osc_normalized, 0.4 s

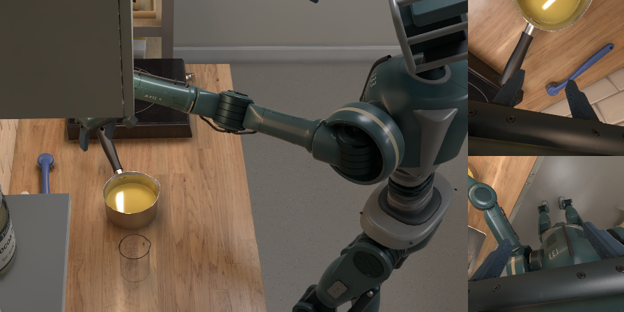R 284 51 566, 0 0 -100, 0 -100 0, 110. L 608 473 171, 16 7 -98, 11 99 9, 63. Camera -389 1318 1468, 40 -57 -72, -77 -63 7

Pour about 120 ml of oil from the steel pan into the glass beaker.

[0.000, 0.000, 0.000, 0.000, 0.000, 0.000, -1.00, -0.069, -0.198, -0.182, 0.010, 0.357, -0.331, -0.14]
